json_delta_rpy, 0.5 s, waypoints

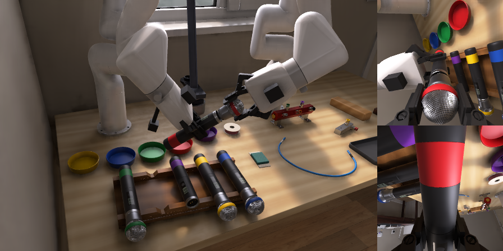R 379 -117 162, 9 64 -76, -96 27 11, 34. L 413 -24 233, -28 -75 -60, 30 53 -79, 46. Camera 1023 -362 585, -81 27 -52, 30 95 4

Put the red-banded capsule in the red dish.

{"right": {"position": {"x": 3.6, "y": -21.2, "z": -8.2}, "rotation": {"roll": -2.9, "pitch": 3.8, "yaw": -4.5}, "grip": 0.00}, "left": {"position": {"x": -6.8, "y": 9.7, "z": 8.8}, "rotation": {"roll": 2.0, "pitch": -4.8, "yaw": -2.9}, "grip": 0.42}}
